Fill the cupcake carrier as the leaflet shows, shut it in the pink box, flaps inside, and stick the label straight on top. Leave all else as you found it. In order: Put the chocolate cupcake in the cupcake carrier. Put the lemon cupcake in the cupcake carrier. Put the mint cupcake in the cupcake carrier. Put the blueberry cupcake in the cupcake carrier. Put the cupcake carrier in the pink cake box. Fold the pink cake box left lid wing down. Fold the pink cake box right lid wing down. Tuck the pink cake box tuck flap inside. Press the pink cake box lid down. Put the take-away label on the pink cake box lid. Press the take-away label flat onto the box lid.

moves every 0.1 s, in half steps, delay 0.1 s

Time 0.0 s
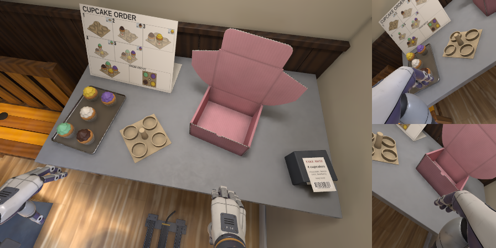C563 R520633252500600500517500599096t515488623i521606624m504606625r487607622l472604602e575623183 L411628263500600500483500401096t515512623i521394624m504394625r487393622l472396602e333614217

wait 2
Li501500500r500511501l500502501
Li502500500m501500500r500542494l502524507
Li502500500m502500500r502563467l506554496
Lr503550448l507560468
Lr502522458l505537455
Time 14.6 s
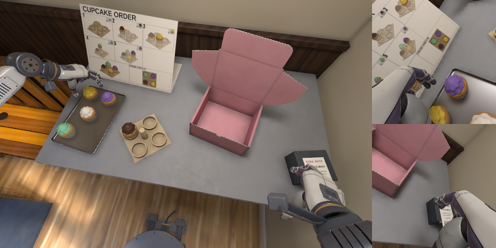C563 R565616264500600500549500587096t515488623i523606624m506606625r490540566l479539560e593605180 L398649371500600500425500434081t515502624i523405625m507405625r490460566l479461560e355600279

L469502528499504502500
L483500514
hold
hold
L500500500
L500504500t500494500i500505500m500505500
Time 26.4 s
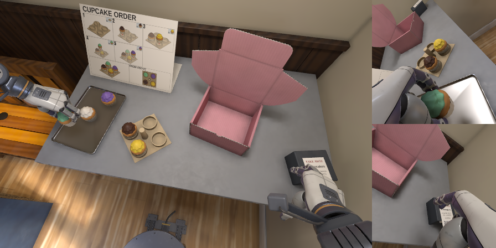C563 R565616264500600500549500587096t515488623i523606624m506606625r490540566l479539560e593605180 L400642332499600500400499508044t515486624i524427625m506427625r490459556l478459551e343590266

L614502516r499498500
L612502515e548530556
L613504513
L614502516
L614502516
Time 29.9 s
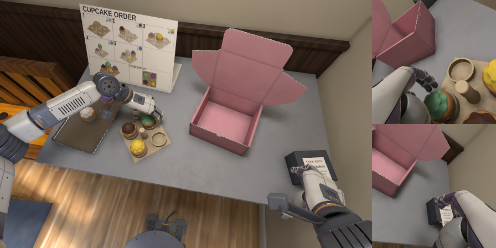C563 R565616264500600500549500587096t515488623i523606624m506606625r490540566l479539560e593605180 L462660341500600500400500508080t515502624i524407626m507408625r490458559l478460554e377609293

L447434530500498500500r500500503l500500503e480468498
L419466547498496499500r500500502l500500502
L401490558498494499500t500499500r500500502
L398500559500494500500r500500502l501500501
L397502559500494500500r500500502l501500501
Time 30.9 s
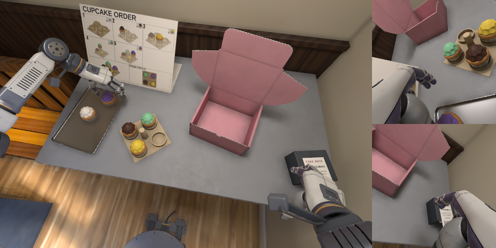C563 R565616264500600500549500587096t515488623i523606624m506606625r490540566l479539560e593605180 L419649365501600499400501500082t515502625i524405626m507405625r490460566l478461559e372603292

L479502513
hold
hold
hold
L499518502t500496500i500505500m500505500
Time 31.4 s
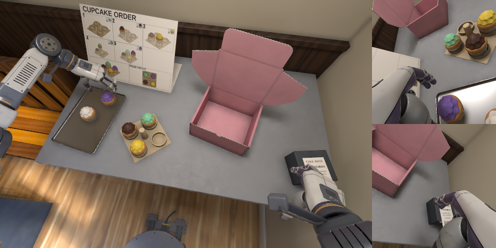C563 R565616264500600500549500587096t515488623i523606624m506606625r490540566l479539560e593605180 L415649367500600500400500500082t515502625i524405626m507405625r490460566l478461559e373603292

L500540500
L500560500t500496500i500504500m500505500
L500566500t500496500i500505500m500505500
L500558500t500496500m500505500
L500542500t500496500i500505500m500505500
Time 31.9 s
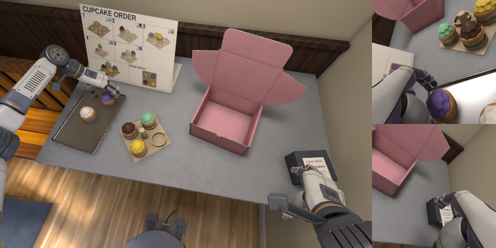C563 R565616264500600500549500587096t515488623i523606624m506606625r490540566l479539560e593605180 L415663367500600500400500500067t515495625i524413625m507413625r490460566l478461559e375608292

L500522500t500496500i500505500m500505500
Lt500496500i500505500m500505500
Lt500496500i500505500m500505500
L500500500t500496500i500505500m500505500
Lt500496500i500505500m500505500
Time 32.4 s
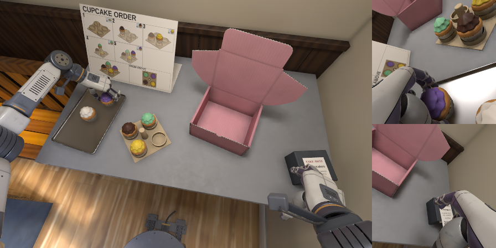C563 R565616264500600500549500587096t515488623i523606624m506606625r490540566l479539560e593605180 L415666367500600500400500500055t515490625i524420626m507420625r490460566l478461559e376609292

Lt500500499i500501500m500501500
Lt500495500i500501500m500502500r500500499
Lt500490500i499503500m500503499r500500497l501499498
Lt500488499i499505499m500505498
Lr500500497l501499497
Lt501488499i500507499m500508499r500500497
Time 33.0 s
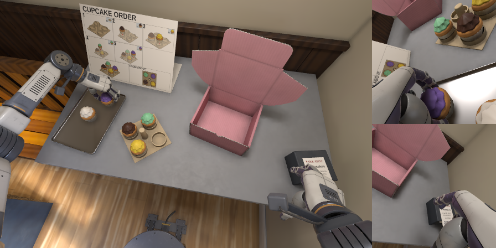C563 R565616264500600500549500587096t515488623i523606624m506606625r490540566l479539560e593605180 L415666367500600500400500500051t515488624i523421625m507421625r490460563l479460557e376609292

Ll500500498
L500496500r500500497l500500498
L500478500t500489499m499506499l500500498
L500456500r500499497l500499498
L502426499500498500500
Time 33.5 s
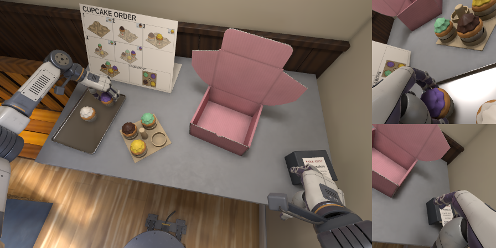C563 R565616264500600500549500587096t515488623i523606624m506606625r490540566l479539560e593605180 L415663367500600500400500500048t515487624i524423625m506423625r490460559l479460554e375608292

L508406494500496500500r500499498l500499498e476460495
L528406477500486500500t500488499i499507500m500507499r500499498l500499498
L553428456500476500500
L575460439500468500500
L588488431499462498500t501488499i500506499m500507498r500499499
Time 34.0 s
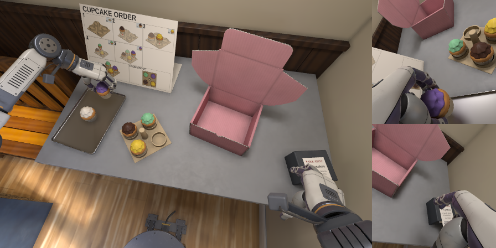C563 R565616264500600500549500587096t515488623i523606624m506606625r490540566l479539560e593605180 L422643361499600501401499487046t515486624i523425626m506425626r490458556l478458551e364600287

L593502426499460498500
L595504427499460498500
L593502428501460498500
L593502428500460500500e506496506
L593502426498460499500e520498517
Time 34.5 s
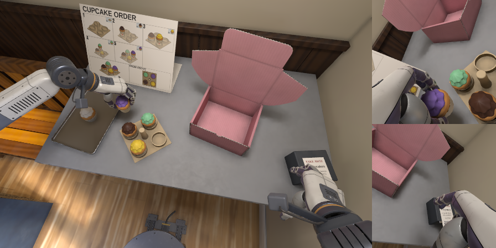C563 R565616264500600500549500587096t515488623i523606624m506606625r490540566l479539560e593605180 L446643343499600501412500453044t515485624i524426625m506425625r490458556l478458551e360600284

L592502430499460498500
L590504431501462498500
L582502437500464500500
L563500452500472500500
L541500469500482500500
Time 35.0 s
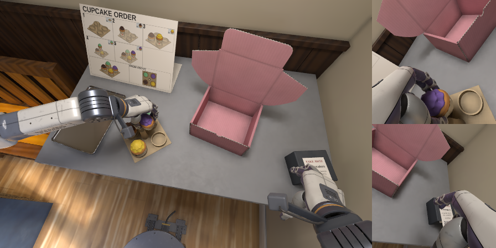C563 R565616264500600500549500587096t515488623i523606624m506606625r490540566l479539560e593605180 L469644325500600500432500427043t515484624i524426625m506426625r490458556l478458551e372603291

L520502483498490499500
hold
L500500500500500500500
hold
L500502500
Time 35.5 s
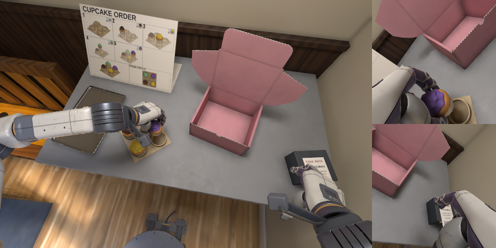C563 R565616264500600500549500587096t515488623i523606624m506606625r490540566l479539560e593605180 L473644322500600500436500423043t515484624i524426625m506426625r490458556l478458551e375604293

L500520500
L500544500
L500570500
L500584500
L500574500
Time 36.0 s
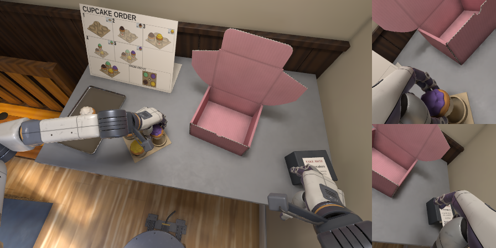C563 R565616264500600500549500587096t515488623i523606624m506606625r490540566l479539560e593605180 L473657322500600500436500423043t515484624i524426625m506426625r490458556l478458551e375609292

L500554500
L500536500e501508498
L501524498e500502500
L500512500
L500506500500498500500
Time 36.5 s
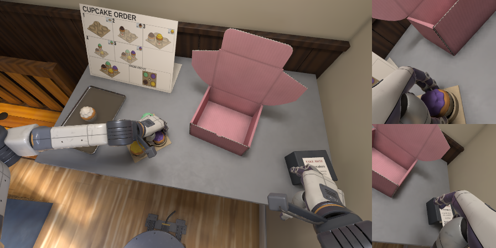C563 R565616264500600500549500587096t515488623i523606624m506606625r490540566l479539560e593605180 L473666322500600500436500423042t515484624i524426625m506426625r490458556l478458551e375612291

hold
hold
L500498500t499493499i499503499m500503499
L500496500t500498500i500501500m500501500
Lt500501500i500499500m500499500
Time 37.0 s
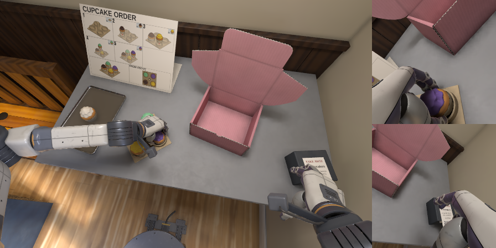C563 R565616264500600500549500587096t515488623i523606624m506606625r490540566l479539560e593605180 L473666322500600500437500423043t515484624i524426625m506426625r490458556l478458551e375612291

L500494500t500503500i500497500m500497500
L500482500t500505500i500495500m500495500
L500462500t500511500i500487500m500487500r500500503l501502502
L498434501t500511499i500489500m500490500r500501504l501503503
L491418503500504500500t500505500i500494500r500502507l500502505
